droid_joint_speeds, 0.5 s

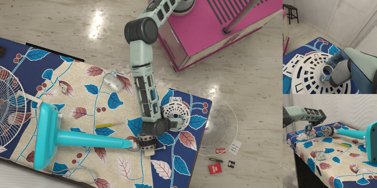R joints -24 57 51 69 1 76 -73, 629 522 27, -22 -22 -95, -77 64 3, 26, tips 16 19 104, 19 57 105, 4 57 105, -9 36 47, -18 35 43. Camera 784 449 1352, -4 -9 -100, -88 47 0

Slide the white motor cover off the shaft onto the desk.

[0.00, 0.00, 0.00, 0.00, 0.00, 0.00, 0.00, 0.58, -0.004, -0.079, 0.030, 0.004, 0.046, 0.012, 0.000, 0.043, 0.014, 0.000, 0.000, 0.000, 0.000, 0.000, 0.000]
